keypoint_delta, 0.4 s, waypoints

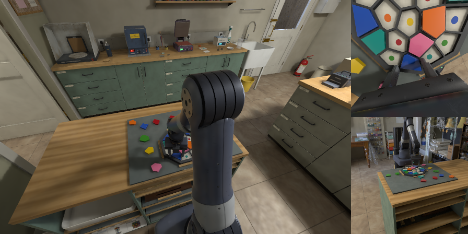R 5 636 412, 1 100 0, 100 -1 -5, 59. Base. Camera 1532, 0 66 75, 100 0 0

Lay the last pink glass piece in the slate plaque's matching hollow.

R483475490495500492504499507 B500500500
